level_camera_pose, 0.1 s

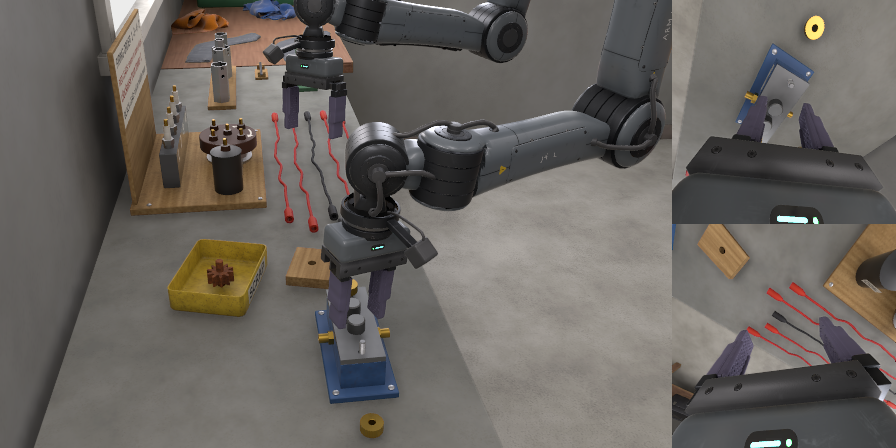R -39 435 1103, -3 99 -15, -78 7 62, 94. L 30 512 665, -8 100 -2, -88 -9 -47, 46. Base. Camera 1465, 0 50 87, 100 0 0
R490609526497599485422507562094 L507628416492600498412491453046 B500500500

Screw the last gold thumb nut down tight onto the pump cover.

L508628410491600496439492421046
